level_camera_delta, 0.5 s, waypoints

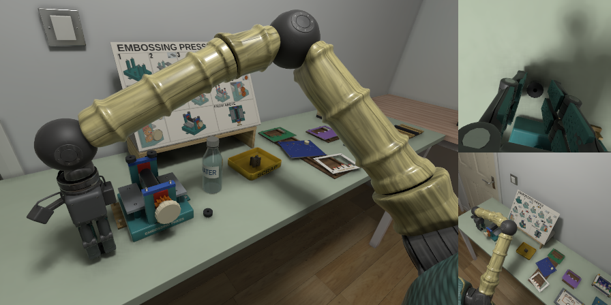R -259 423 344, 0 100 0, -55 0 83, 35. Base. Camera 458, 2 49 87, 100 -5 0

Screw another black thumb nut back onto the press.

R499512501500500500500 B500500500
